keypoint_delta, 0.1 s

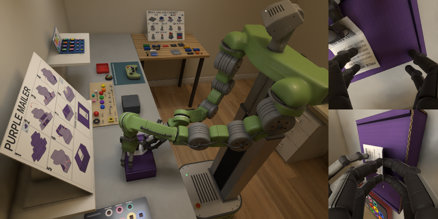R -5 888 666, -66 73 -17, 71 68 18, 0, tips 19 -6 145, 18 5 146, -18 5 146, -18 -6 146. L -76 897 599, 1 100 -2, -19 -1 -98, 95, tips 18 55 147, 18 -56 147, -18 -56 146, -18 55 147. Base. Camera 1767, 7 68 73, 99 -11 0

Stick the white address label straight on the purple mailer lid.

R500498500500499499500499499t500514492i500478487m500478487r500524485 L501506502501499496501502496t500500500i500500500m500501501r500500500 B500500500
